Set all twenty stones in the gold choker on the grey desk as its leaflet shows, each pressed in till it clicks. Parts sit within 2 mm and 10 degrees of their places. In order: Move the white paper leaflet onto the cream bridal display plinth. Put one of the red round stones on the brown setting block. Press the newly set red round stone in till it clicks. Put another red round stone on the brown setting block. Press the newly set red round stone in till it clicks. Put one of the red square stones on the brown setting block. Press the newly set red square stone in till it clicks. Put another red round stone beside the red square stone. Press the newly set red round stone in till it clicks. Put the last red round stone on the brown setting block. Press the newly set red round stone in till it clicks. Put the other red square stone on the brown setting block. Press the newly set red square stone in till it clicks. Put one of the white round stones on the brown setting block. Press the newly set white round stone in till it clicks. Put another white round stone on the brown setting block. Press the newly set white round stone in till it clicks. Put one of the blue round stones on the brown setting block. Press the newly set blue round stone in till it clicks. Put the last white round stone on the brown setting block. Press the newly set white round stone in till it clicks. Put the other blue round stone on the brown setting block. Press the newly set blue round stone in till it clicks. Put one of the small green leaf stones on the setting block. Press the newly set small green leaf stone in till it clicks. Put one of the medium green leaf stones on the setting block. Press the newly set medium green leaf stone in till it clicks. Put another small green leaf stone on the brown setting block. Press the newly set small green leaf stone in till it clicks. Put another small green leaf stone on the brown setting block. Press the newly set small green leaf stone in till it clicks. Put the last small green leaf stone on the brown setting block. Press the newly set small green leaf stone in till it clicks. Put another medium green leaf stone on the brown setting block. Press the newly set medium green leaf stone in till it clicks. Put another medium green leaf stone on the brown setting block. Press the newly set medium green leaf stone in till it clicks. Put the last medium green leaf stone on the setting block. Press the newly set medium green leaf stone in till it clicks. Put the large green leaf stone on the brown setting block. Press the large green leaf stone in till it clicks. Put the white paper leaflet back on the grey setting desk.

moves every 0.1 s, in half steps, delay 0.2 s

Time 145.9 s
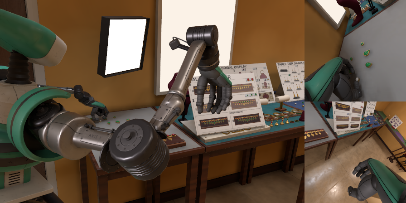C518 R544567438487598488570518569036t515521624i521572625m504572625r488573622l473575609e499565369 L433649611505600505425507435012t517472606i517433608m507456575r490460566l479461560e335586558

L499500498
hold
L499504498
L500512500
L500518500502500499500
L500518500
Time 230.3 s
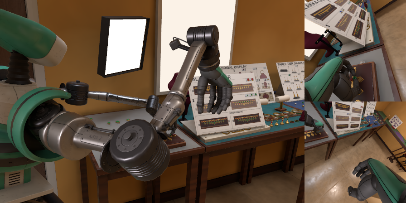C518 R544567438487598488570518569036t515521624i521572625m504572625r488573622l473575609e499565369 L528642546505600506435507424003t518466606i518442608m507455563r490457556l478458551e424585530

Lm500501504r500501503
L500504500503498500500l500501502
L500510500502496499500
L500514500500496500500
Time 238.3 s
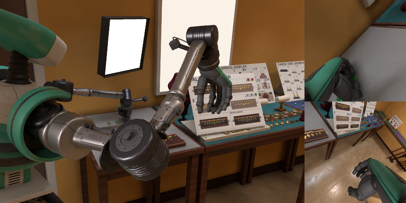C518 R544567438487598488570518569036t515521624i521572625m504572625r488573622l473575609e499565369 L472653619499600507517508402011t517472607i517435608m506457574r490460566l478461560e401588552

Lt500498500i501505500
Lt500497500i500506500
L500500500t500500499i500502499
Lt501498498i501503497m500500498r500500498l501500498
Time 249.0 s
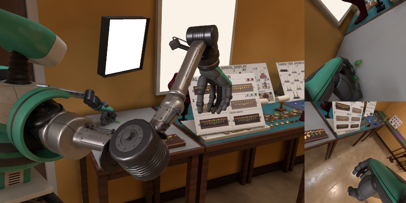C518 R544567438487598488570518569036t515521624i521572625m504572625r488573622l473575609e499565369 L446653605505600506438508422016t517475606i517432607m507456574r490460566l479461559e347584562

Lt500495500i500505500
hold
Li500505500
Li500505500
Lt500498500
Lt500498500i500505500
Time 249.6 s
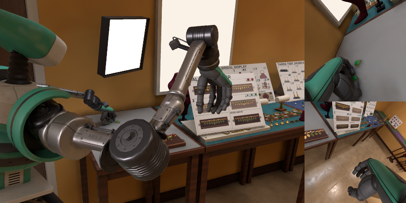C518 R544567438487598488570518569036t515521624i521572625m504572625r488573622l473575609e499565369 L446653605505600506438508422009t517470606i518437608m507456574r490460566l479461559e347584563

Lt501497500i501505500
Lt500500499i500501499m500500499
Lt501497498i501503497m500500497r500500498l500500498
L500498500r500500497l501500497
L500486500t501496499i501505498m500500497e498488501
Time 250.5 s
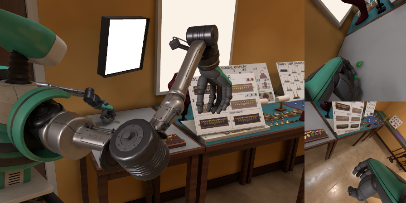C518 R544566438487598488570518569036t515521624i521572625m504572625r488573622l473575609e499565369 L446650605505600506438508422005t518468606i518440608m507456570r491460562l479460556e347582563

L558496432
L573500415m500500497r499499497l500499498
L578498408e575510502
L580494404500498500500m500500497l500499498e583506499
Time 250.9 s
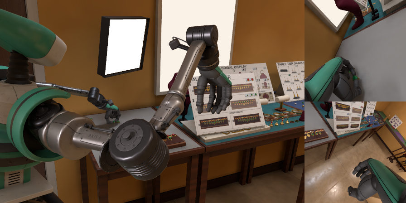C518 R544567438488598488570518569036t515521624i521572625m504572625r488573622l473575609e499565369 L458647592505600506438508422005t518468607i518440608m507456566r490460559l479460553e355584564

L579486406e586504494
L580478407t499497498m500499498r500499499l500499499e589504487
L580474407e592502481
L580476404e594502475
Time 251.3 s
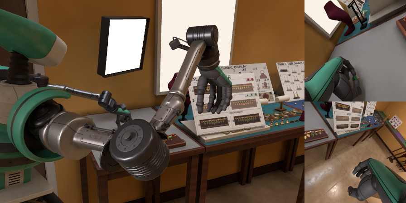C518 R544566438488598488570518569036t515521624i521572625m504572625r488573622l473575609e499565369 L475645573505600506439508421005t518468607i518440608m507456563r490459557l478459551e372585563

L580482404r500498499e595504466
L580490404500498500500e596506458
L579498406e595508449
L574504412e588508444
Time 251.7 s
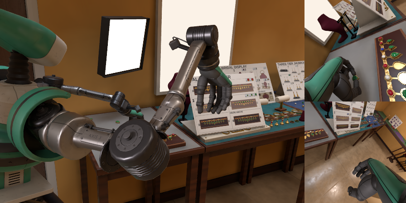C518 R544566438488598488570518569036t515521624i521572625m504572625r488573622l473575609e499565369 L490641556505600506439508421006t518468607i518440608m507455562r490458556l478458551e387585560

L567504423e575506444
L549506442e554506455
L530504461e534504469
L512502483
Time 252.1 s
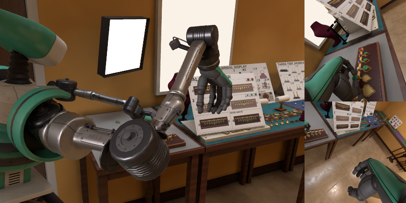C518 R544567438487598488570518569036t515521624i521572625m504572625r488573622l473575609e499565369 L506642538504600506439507421006t518468607i518440608m507455562r490457556l478458551e408587547

L504500495
hold
hold
L498506501500504500500
L497512500500506500500
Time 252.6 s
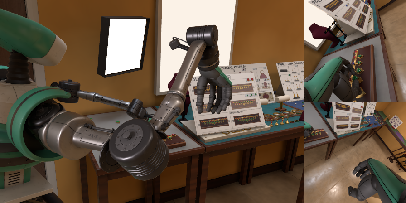C518 R544567438487598488570518569036t515521624i521572625m504572625r488573622l473575609e499565369 L508642536505600506439508421006t518468607i518440608m507455562r490457556l478458551e410587545

L497514500500506500500
L498512501
hold
hold
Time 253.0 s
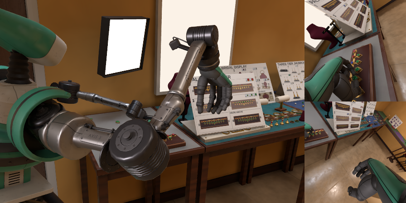C518 R544567438487598488570518569036t515521624i521572625m504572625r488573622l473575609e499565369 L508645536505600506437508423006t518468607i518440608m507455562r490457556l478458551e410588546

hold
L500498500500498500500t500498499i501503499
L500498500500496500500t500500499i500501500
Lt500501500i500499500
L500496500t500502500i499498500
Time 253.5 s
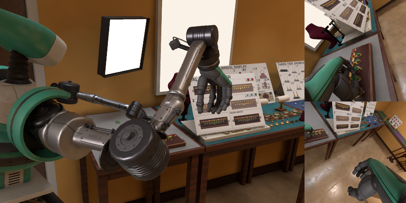C518 R544567438487598488570518569036t515521624i521572625m504572625r488573622l473575609e499565369 L508645536505600506437508422006t518468607i519440608m507455562r490457556l478458551e410589545

L500492500t500503501i500497500
L500486500t500503500i500497500
L500486500i500496500m500501503r500502502l500501502
L500488500i499497499m500502507r500501504l501502503
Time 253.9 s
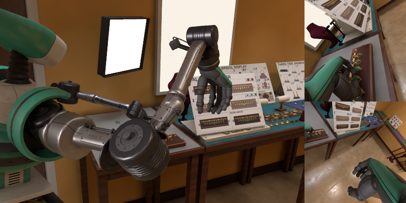C518 R544567438487598488570518569036t515521624i521572625m504572625r488573622l473575609e499565369 L508644536505600506438508422010t518471607i518437608m507455562r490457556l478458551e410588545

Lm500501508r500503504l501502505
Lm500501507r500501505l500501503
Lm500500505r500500504
Lr500500504l500500502
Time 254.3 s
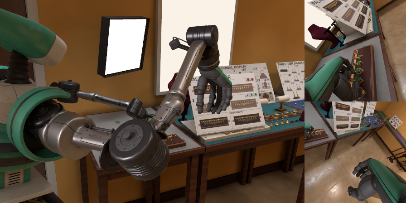C518 R544567438487598488570518569036t515521624i521572625m504572625r488573622l473575609e499565369 L508642536505600506438508422012t518472607i517434608m507457570r490459560l479460555e410588546

Lt500497500i500503500r500500504l501501504
L499500498500502500500t500495500i501505500m499500501
L497500500
L498500501500502500500i501505500
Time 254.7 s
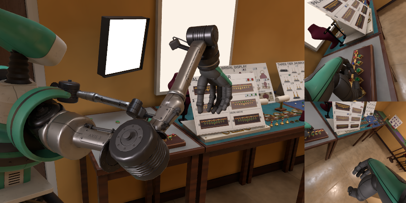C518 R544567438487598488570518569036t515521624i521572625m504572625r488573622l473575609e499565369 L508643536505600506438508422011t518472607i517434608m507457573r490460565l478461557e410588546

L498500501i500505500
L498502501t500499500i500505500
Lt500498500i500505500
Lt500497500i501505500
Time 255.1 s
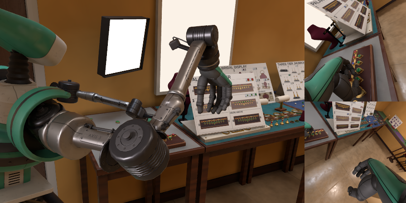C518 R544567438487598488570518569036t515521624i521572625m504572625r488573622l473575609e499565369 L508643536505600506437508423003t518467607i518441608m506457574r490459566l479461560e409588546

L499502498t500496500i501505500
L497508500i501505500
L500514500t500497500
L498518501t500501500i500501500
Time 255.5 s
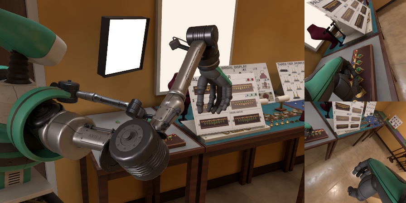C518 R544567438487598488570518569036t515521624i521572625m504572625r488573622l473575609e499565369 L508643536505600506437508423000t518464607i519447608m506457574r490459566l479461560e409588546

L500524503t500496498i500504498m500499499r500500499l500499499
L500528503t500497498m500500498r500500497l500499498
L500528503t501497499m500500497
Lt501496500l500500498
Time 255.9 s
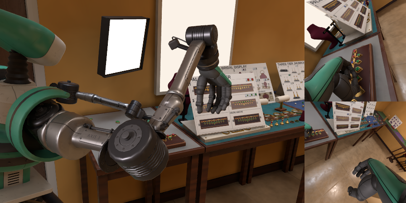C518 R544566437488598488570517569036t515521624i521572625m504572625r488573622l473575609e499565369 L508644536506600506437508423000t517463605i520450606m506457574r490459566l479461559e409589546

hold
L500512503t501495500i500502501m500500498r500500498
L500500503t501494499i500503500l500500499
L500498503e501490504
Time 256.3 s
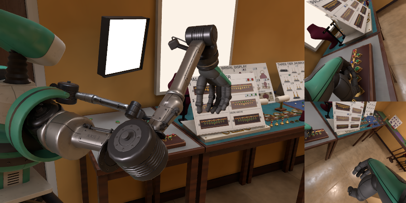C518 R544566437488598488570517569036t515521624i521572625m504572625r488573622l473575609e499565369 L508645536506600506437509423000t517463604i520451605m506457571r490460563l478461557e409589546

Lt502493498i501505498r500499499l501499499
Lt501492497m500499499
Li501506497r500499499l500499499
Lt501492496m500500499l500500499
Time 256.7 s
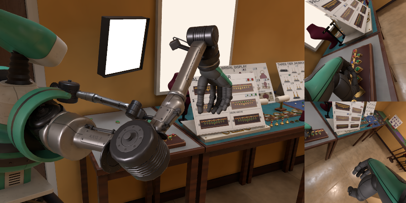C518 R544567438487598488570518569036t515521624i521572625m504572625r488573622l473575609e499565370 L508644536505600506437508423000t517462605i520451606m506457569r490459561l479460556e409588546

L500494500t501497498i500500498m500500501r500500501l500501500
L498486501t500505501i498489501m500501504r500500502l500501503
L490482510t500513501i497484501m500500506r499500503l500502503
L477484523500496500500t500513502i498483502m500501504l501501503
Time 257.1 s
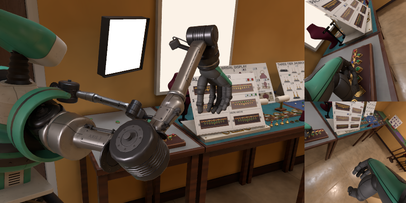C518 R544566438488598488570518569036t515521624i521572625m504572625r488573622l473575609e499565370 L508644536505600506437508423000t517461605i520450606m506456569r490459561l479460555e409588546

L454490546500492500500t500509501i498489501m500500502r500500502l500500502
L435496566500488500500t500504500
L417500582500486500500r500501501e421494552
L410500586500486500500r500501501e414490549
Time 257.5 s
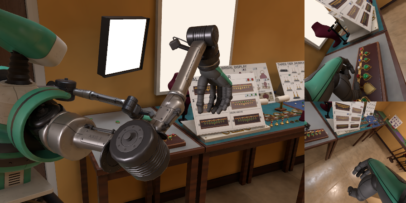C518 R544567438487598488570518569036t515521624i521572625m504572625r488573622l473575609e499565370 L501641542505600506440508420015t517474607i517432608m506457574r490459564l479461559e405587550

L408506587500484500500e410492544
L408516587498484501500e411498536
L409522591500484503500r500500501e408502529
L409524591501484502500e410500522
